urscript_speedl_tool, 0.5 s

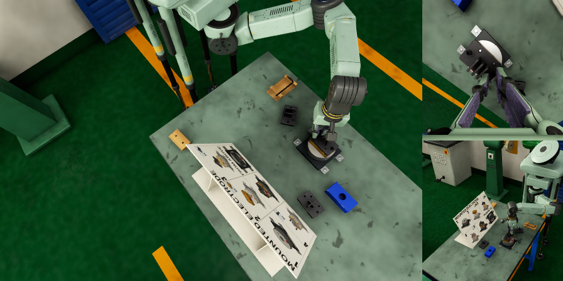R 256 839 341, 0 100 0, -99 0 16, 14. Base. Camera 949, -11 93 36, 99 12 0

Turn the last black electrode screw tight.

speedl(in_tool([-0.043, 0.050, -0.141, 0.24, 0.21, -0.01]), a=5)
rq_move(159)
set_base([0.000, 0.000, 0.000])
